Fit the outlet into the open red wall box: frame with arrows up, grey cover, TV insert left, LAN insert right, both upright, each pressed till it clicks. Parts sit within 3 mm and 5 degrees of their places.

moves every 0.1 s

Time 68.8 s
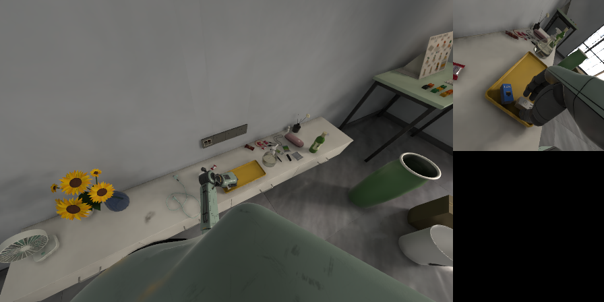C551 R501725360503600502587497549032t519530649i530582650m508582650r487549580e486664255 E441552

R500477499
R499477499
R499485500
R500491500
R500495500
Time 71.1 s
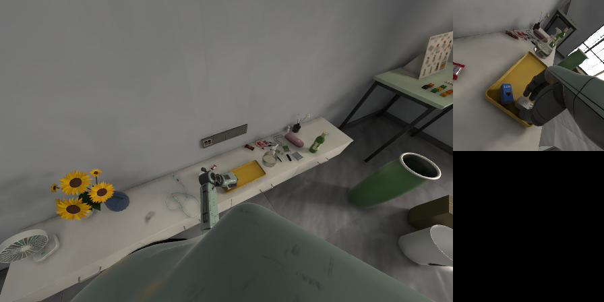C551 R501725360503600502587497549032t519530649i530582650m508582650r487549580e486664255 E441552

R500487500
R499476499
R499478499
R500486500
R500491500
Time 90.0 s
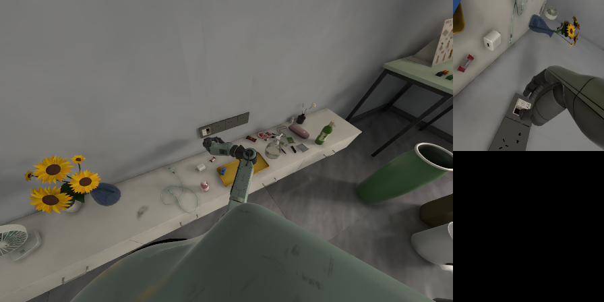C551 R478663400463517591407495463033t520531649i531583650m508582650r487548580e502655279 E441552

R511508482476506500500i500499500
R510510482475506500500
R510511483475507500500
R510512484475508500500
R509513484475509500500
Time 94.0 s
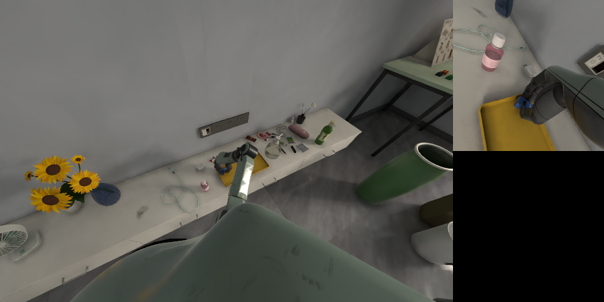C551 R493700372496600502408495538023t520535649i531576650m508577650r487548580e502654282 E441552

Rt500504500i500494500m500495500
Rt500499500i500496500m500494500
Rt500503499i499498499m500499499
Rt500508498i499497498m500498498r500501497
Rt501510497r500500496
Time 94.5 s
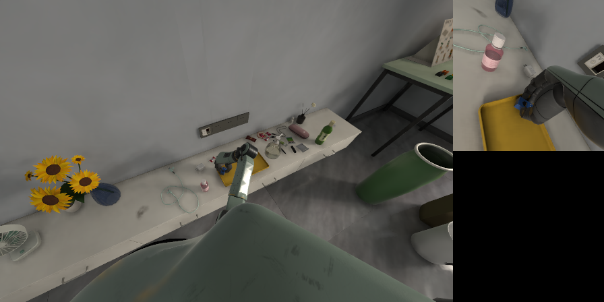C551 R493700372496600502408495538019t519535649i531573650m508574650r487548579e502654282 E441552

Ri499496499m500497499
Rt501508498r500500497
Rr500500497
Rr500500497
Rr500501497
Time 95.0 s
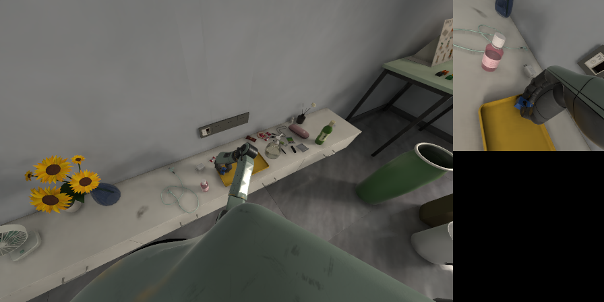C551 R493700372496600502408495538019t519536648i530573650m508574650r487548573e502654282 E441552

Rr500501497
R500496500
R500490500r500501497
R500483500501499500500
R500477500502498501500
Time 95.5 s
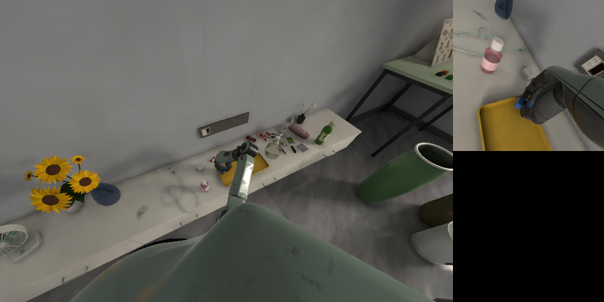C551 R493696372496600503407495537019t519536648i530573650m508574650r487550569e502654283 E441552

R499473502508495503500r500502499
R498472505515490505500
R497474509520487505500
R496476512522487506500
R495479514523487506500
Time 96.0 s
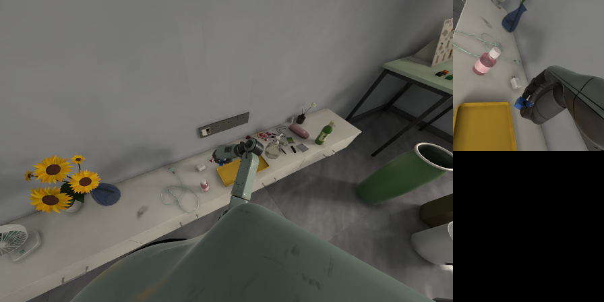C551 R491681377485594530403480516019t519536648i530573650m508574650r487552568e504654281 E441552

R495482515524486506500
R495484516525487505500
R494486516525488505500
R494489516524488505500
R494491516525488505500
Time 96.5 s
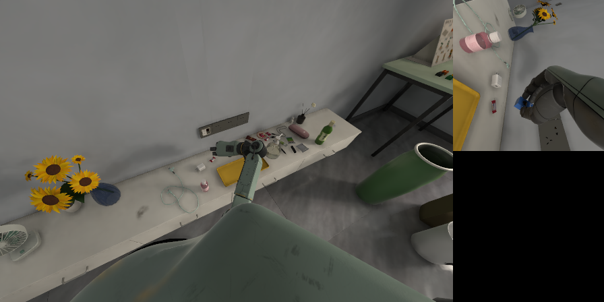C551 R487671387465570562406471480019t519536648i530573650m508574650r487552568e506653283 E441552

R494492516525489505500
R493493516525490504500
R493493517526491504500
R492494516525492504500
R492494516524493504500
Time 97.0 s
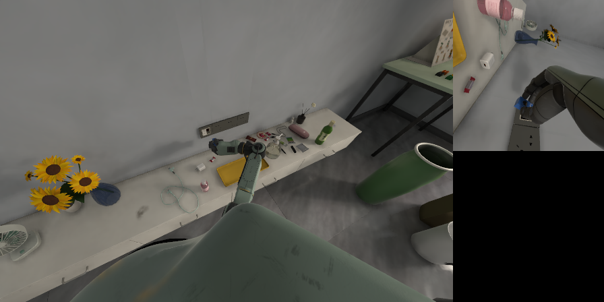C551 R483665397447531579415481451019t519536648i530573650m508574650r487552568e508649289 E441552

R492496515524494503500
R493496514522495503500
R494497512519496502500
R495498509515497501500
R496499505510499501500
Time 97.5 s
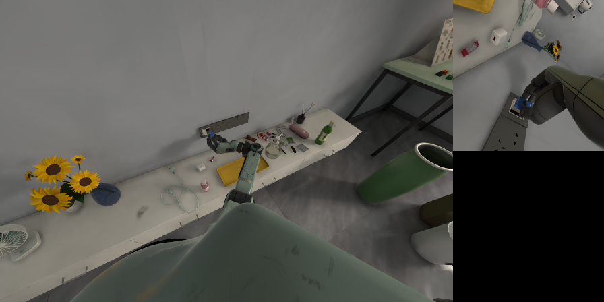C551 R479662404439497579421498439019t519536648i530573650m508574650r487552568e510642299 E441552

R498499503505500501500
R499499502502500500500
R500500501501500499500i500496499m499496498
R500500500
hold
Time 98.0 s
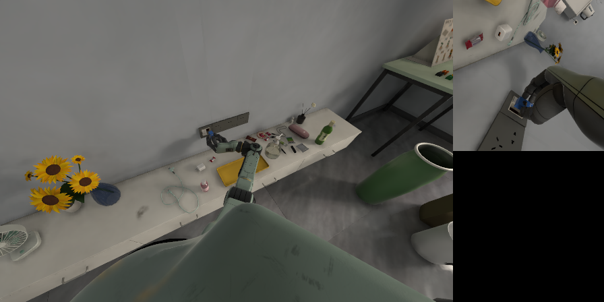C551 R478662405439492579421501439018t520536648i531573650m508574650r487552568e510640300 E441552

hold
hold
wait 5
R496499505500501500500
R492499509500502499500
R492499509
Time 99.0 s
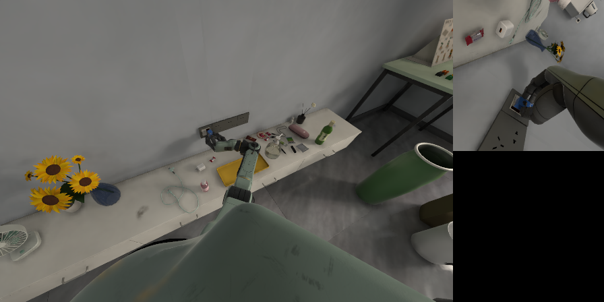C551 R476661407440493580420501440018t520536648i531573650m508574650r487552568e509640301 E441552

R495499507
R497500506
R498500504
R500500503
R501501501
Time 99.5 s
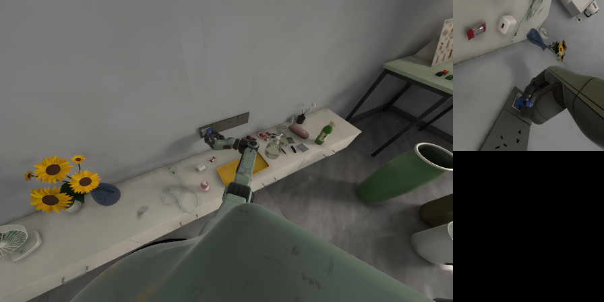C551 R475661410440493580420501440018t520536648i531573650m508574650r487552568e509638304 E441552

R502502501
hold
R500500501499502499500
R499500502498504499500
R497500502498506499500
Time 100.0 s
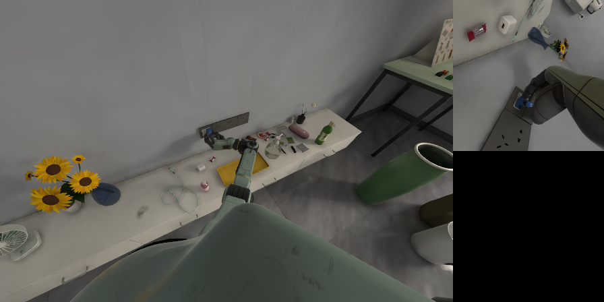C551 R475662410442495581419501442018t519536648i531574650m508574649r487552568e509639302 E441552

R496499502498507498500
R496499502498506499500
R497500503
R496500504501502501500
R496501505503503501500t501507499i499495498
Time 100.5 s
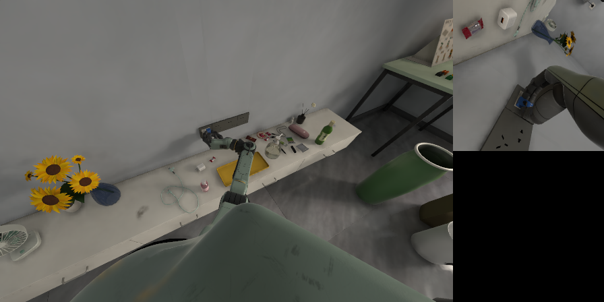C551 R473662412449497586414501449018t519536648i531574650m508574649r487552568e506644297 E441552

hold
R499500502
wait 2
Rt500503499i500497499m500498499
Rt500500499i500500501m500499500
Rt500499500i500501500m500501500
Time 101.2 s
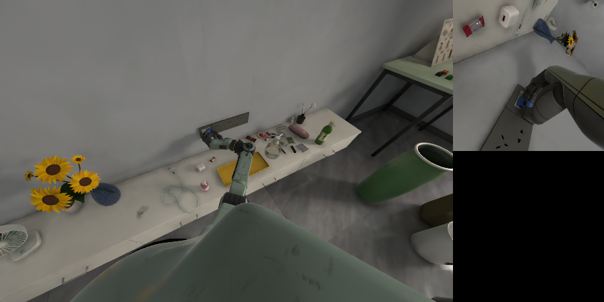C551 R473662412450495587413502450020t519535648i531573650m508574650r487552568e505645297 E441552

hold
Rt500499500i500502500m500502500
Ri500503500m500502500
Rt500495500i500505500m500504500
Ri500506500
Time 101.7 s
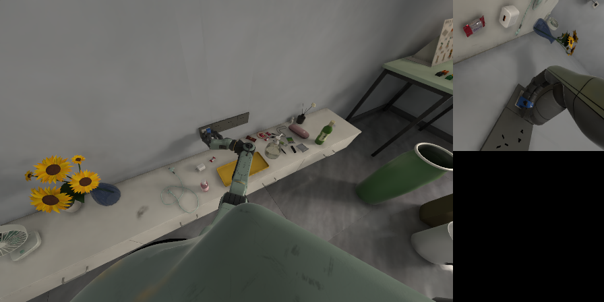C551 R473662412451495587413502451023t519535648i531575649m508577650r487552568e505644297 E441552

Rt501494501i500506501m500502500
Rt501494501
Rt501494501
Rt501494501
Ri501503500
Rt501494501
hold
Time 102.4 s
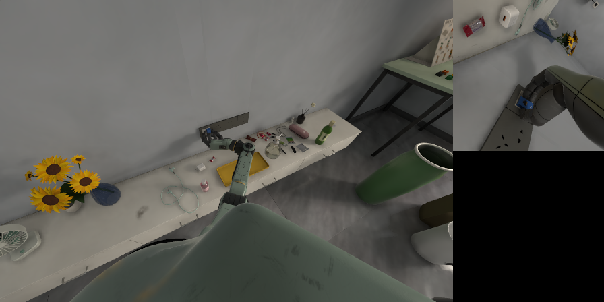C551 R473662412451495587413502451029t519532648i531581650m508579650r487552568e505645296 E441552

R500499501i500499500
R501499500i500497500
R502500498t500495501
R502500495t499502500i500499500r500498504
R503500492t499505500m500501500r500497507
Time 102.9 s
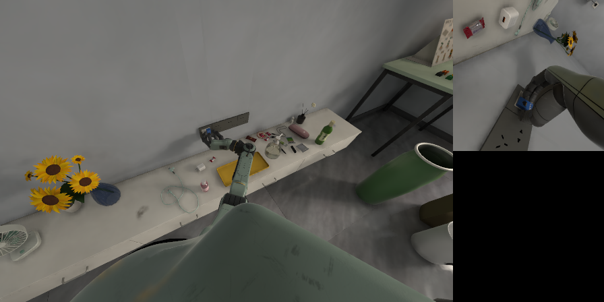C551 R474662411451495587413502451034t520527649i531579650m508579650r487552568e505645295 E441552

R505499491r500497508
R508499493499503500500r500499506
R510498498497508498500r500500505
R510498502497509498500r500500503
R509498506
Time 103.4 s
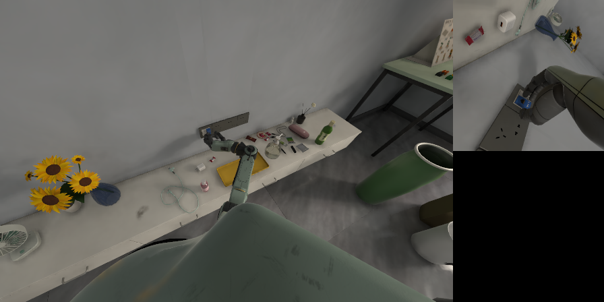C551 R478661409458499591409502458029t519532649i531580650m508580650r487549579e504650289 E441552

R506499508
R501500508r500500501
R497500508
R496499508
R496500508
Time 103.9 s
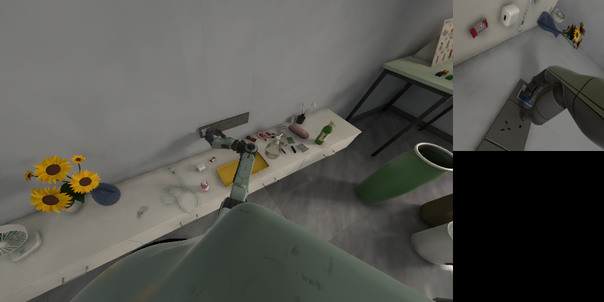C551 R479661414459499591409502459029t519532649i531579650m508580650r487549580e505647293 E441552

R496500508
R496499509i500501501
R495499512i500502501m501501501
R495499513
Ri500503501m501502501
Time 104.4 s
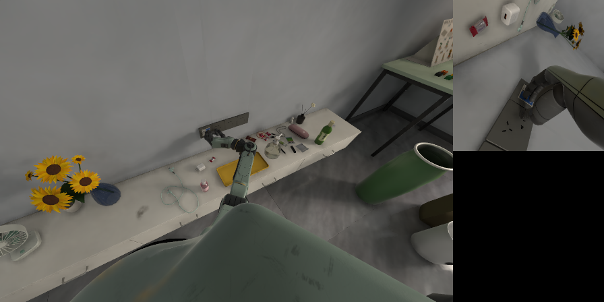C551 R478661415457500590410501457028t519532649i531578649m508579649r487549580e505645296 E441552

Ri500504502
Rm501503502
Ri500505502
R497499510t500497500i500509502m501508502
R499499505t500493500i500514502m500513502
R503499495t500490500i500519502m500517502
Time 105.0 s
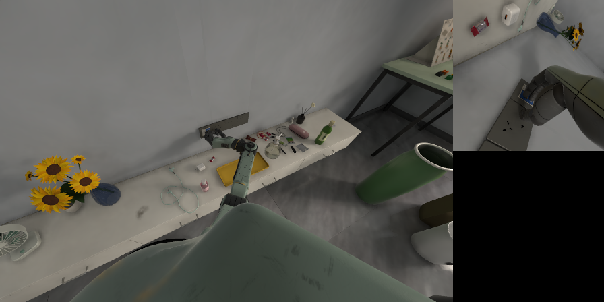C551 R478661415457500590410502457031t519530649i530580649m508581649r487549580e506646295 E441552

R507498480t500489500i500523501m500520501
R513495467t500491500i500512499m500510499
R517490463i500500499m500501499
R515489468i500495499m500496499
R511492478
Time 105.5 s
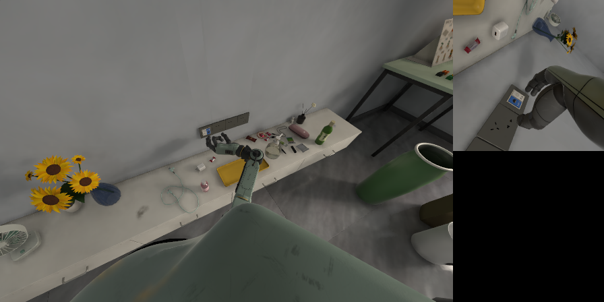C551 R485658400459500591409502459062t519517649i530598650m508598650r487549580e505654280 E441552

R507495487i500498500
R503497493
R502498496
R501499498
hold
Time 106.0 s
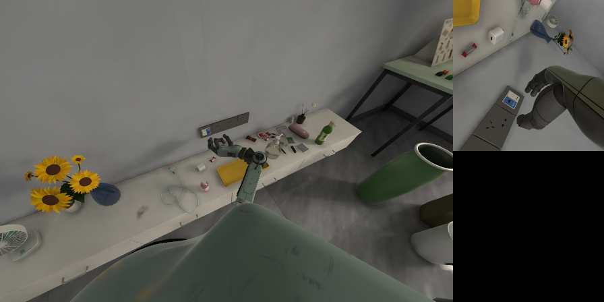C551 R487656396459499591409502459061t519516649i530596650m509596650r487549580e505656277 E441552

hold
hold
hold
hold
hold
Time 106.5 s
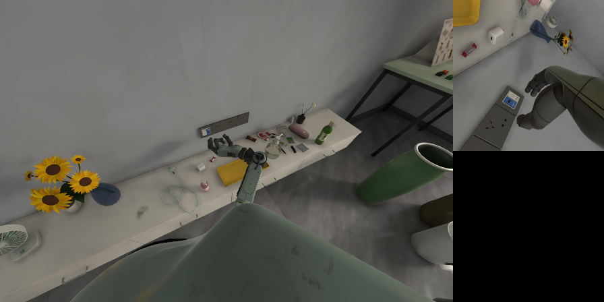C551 R487656395459499591409502459061t519516649i530596650m509596650r487549580e505656277 E441552

hold
hold
hold
hold
hold
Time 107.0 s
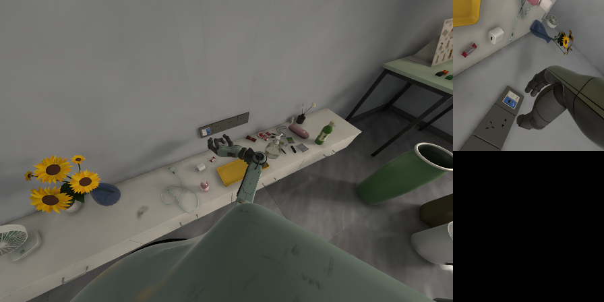C551 R487656395459499591409502459061t519516649i530596650m509596650r487549580e505656277 E441552

done
